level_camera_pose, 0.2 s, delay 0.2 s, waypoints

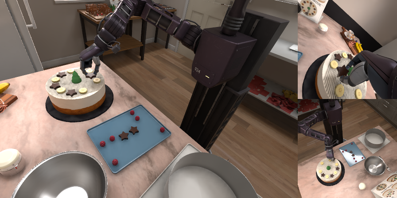R -194 362 541, -3 100 -1, -95 -4 -31, 10, tips 13 24 105, 12 56 105, 6 37 56, -8 34 50, -18 34 46. Base. Camera 527, 7 66 75, 99 -11 0
R451590385497600499405496469010t500500500i500500500m500500500r500500500l500500500 B500500500

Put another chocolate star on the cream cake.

R451603385497600498405496469000t500506499i500494499m500500501r500499501l501499501
